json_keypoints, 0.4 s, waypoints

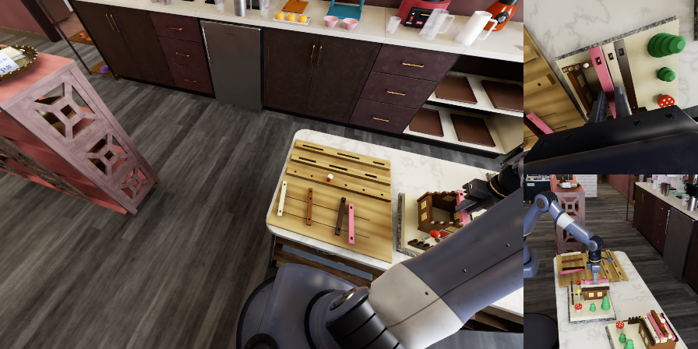R 516 -320 139, 0 0 -100, -1 -100 0, 16. Base. Camera 8 179 752, 53 21 -82, 37 -93 0
{"arm": {"points": [515.3, -319.7, 258.7, 515.9, -301.9, 138.7, 515.4, -337.4, 138.7]}, "base": [0.0, 0.0, 0.000]}

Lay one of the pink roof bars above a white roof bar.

{"arm": {"points": [515.4, -319.8, 257.1, 516.2, -296.8, 137.1, 515.5, -342.4, 137.0]}, "base": [0.0, -0.1, 0.000]}
